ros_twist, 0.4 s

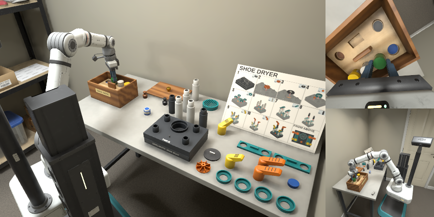R 356 -493 103, 0 -1 -100, 96 -28 0, 37. Base. Camera -858 155 752, 64 -54 -55, -67 -74 -4

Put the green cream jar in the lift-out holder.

twist: {linear: {x: 0.000, y: -0.001, z: -0.012}, angular: {x: 0.00, y: 0.00, z: 0.00}}
gripper: {position: 0.025}
cmd_vel: {linear: {x: 0.000, y: 0.000}, angular: {z: 0.000}}
